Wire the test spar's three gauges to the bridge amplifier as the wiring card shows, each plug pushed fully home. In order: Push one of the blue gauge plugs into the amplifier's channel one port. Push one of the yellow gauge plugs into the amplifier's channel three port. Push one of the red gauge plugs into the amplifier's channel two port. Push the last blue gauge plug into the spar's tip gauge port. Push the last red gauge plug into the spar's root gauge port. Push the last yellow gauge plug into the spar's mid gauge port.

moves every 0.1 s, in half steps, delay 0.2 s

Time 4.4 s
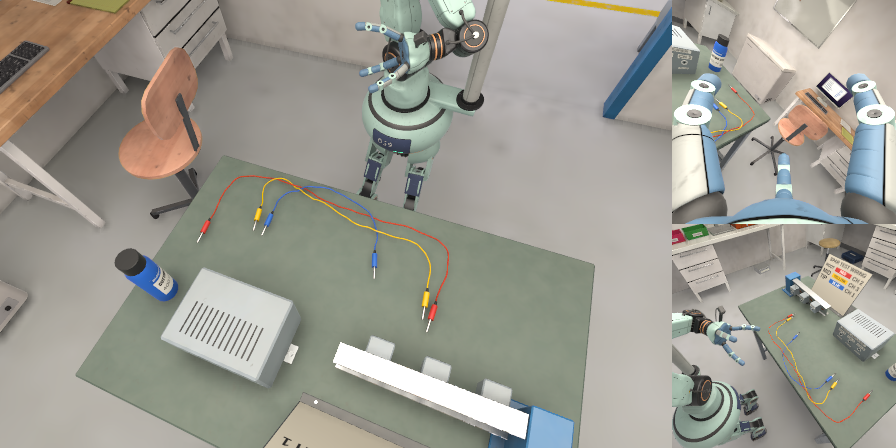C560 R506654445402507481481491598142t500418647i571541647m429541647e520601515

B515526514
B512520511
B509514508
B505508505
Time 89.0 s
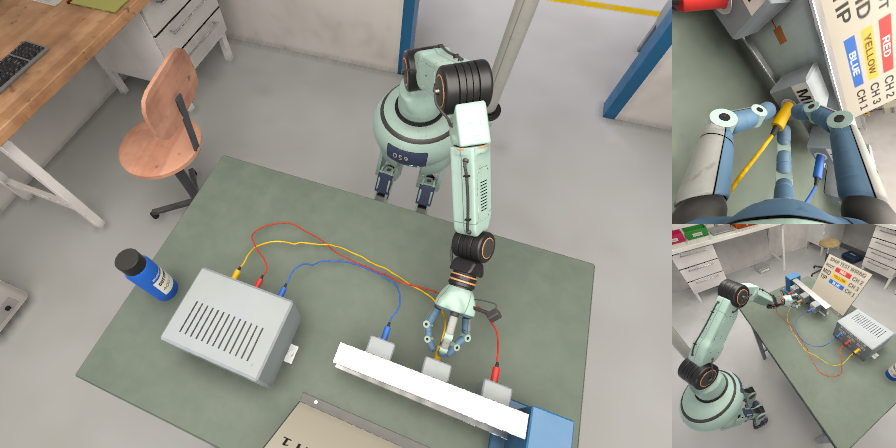C560 R541730295467543416412455512023t500480646i515510645m481511647e553642410

R514458534507500498500
R518448548515500494500
R523442556524500491500
R526440561531500489500
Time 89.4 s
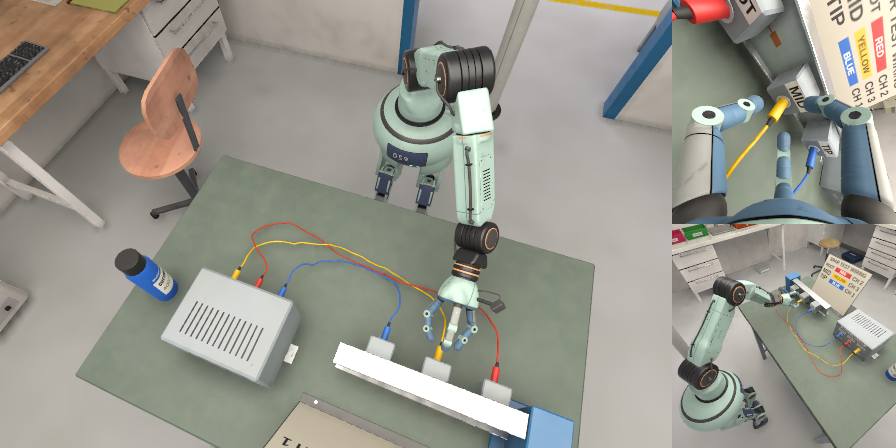C560 R543724300467545417411455511054t500465647i530517647m469517647e554636415

R524444561532500487500
R524452554528500486500
R521460545522500491500
R517468537517498493500
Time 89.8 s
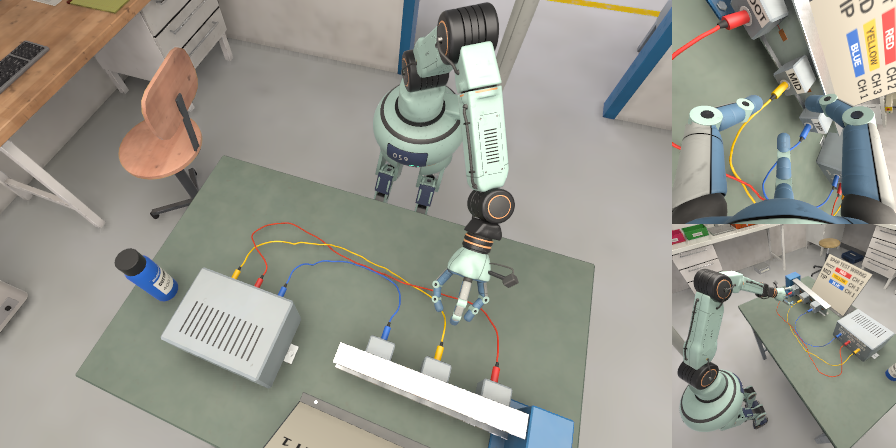C560 R548712313471563428408461503056t500464647i531518647m468518647e553622428

R513478530512500496500
R509488518508500496500
R504496508
hold
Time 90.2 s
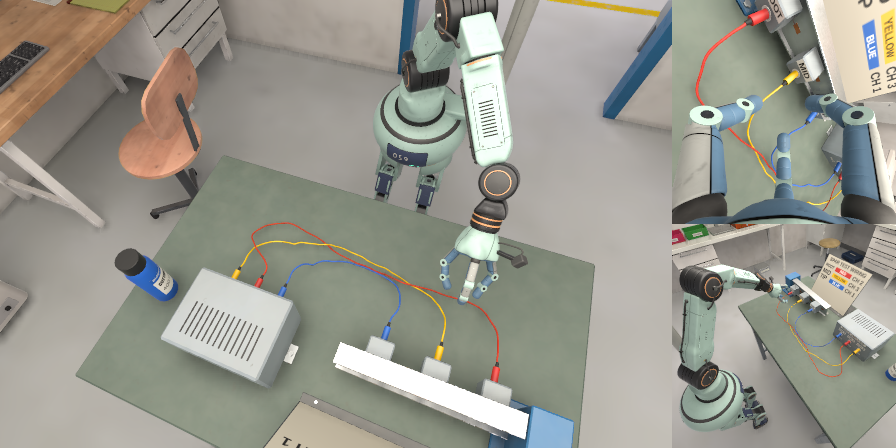C560 R552705322475573436406466498056t500464647i531518647m468518647e553616436

R498500499
hold
hold
hold
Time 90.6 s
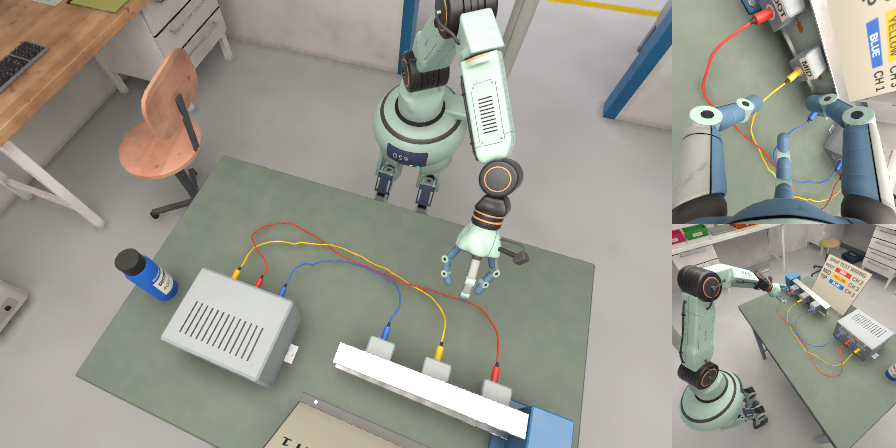C560 R552705323476574438406467497056t500464647i531518647m468518647e553615437

hold
hold
hold
hold
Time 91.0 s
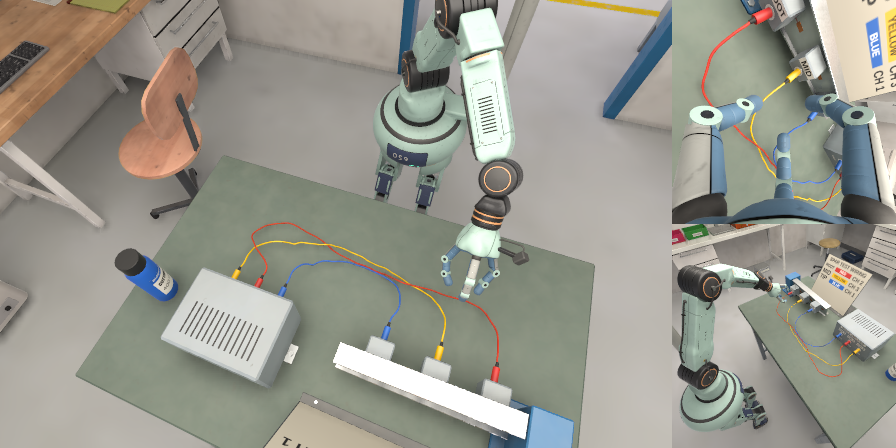C560 R552705323476574438406467497056t500464647i531518647m468518647e553615437

hold
hold
hold
hold
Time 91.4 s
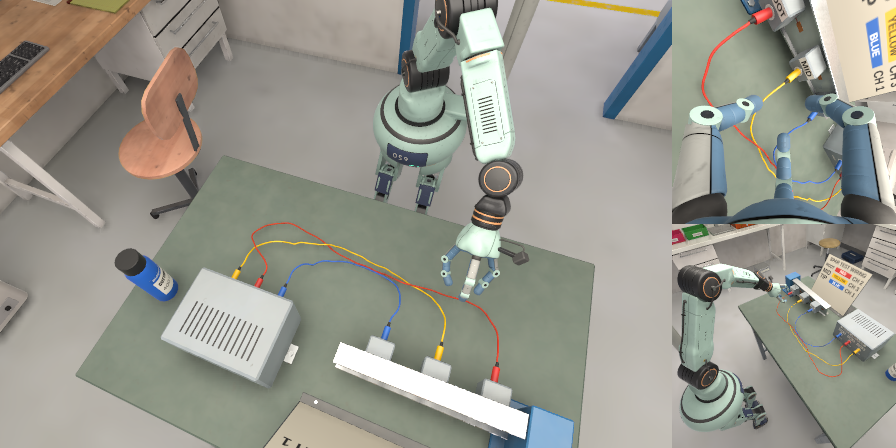C560 R552705323476574438406467497056t500464647i531518647m468518647e553615437

done
